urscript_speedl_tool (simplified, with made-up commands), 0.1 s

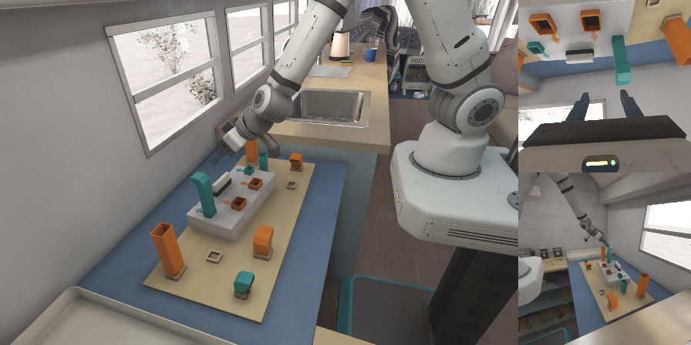R -126 363 654, -64 71 31, -43 1 -90, 57. Camera 628, -3 55 84, 100 6 0

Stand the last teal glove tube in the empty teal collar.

speedl(in_tool([0.005, -0.210, 0.042, -0.08, -0.05, -0.06]), a=5)
rq_move(123)
